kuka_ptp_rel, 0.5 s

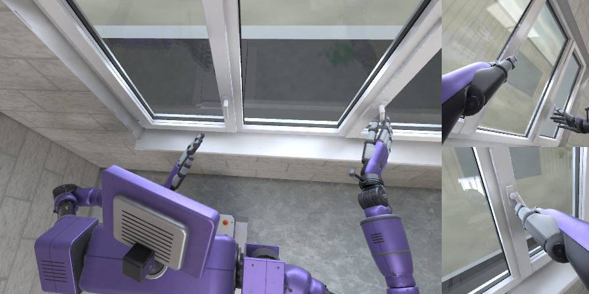R joints 107 114 -113 123 32 -23 106, 648 -758 1065, 68 40 -61, 63 -74 22, 48, tips 97 182 130, 40 255 164, -1 256 191, -31 254 170, -70 215 149. L joints 39 42 -87 139 -66 -40 155, 429 -94 1083, 11 -99 -10, -84 -4 -54, 52, tips 97 -182 131, 47 -251 170, 8 -268 178, -31 -254 171, -68 -211 154. Torso joints 467. Camera 106 -300 2361, 34 12 -93, 9 -99 -9

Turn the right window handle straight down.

R: PTP_REL {A1 2.59, A2 -0.06, A3 -0.94, A4 2.66, A5 4.90, A6 -0.69, A7 7.76}
R: GRIP(36.2)
R: SET_index({index_x 1.4, index_y -4.2, index_z 4.3})
R: SET_middle({middle_x 4.7, middle_y 5.5, middle_z -4.8})
L: PTP_REL {A1 0.00, A2 -0.07, A3 -0.01, A4 -0.07, A5 0.04, A6 0.00, A7 -0.03}
L: GRIP(51.9)
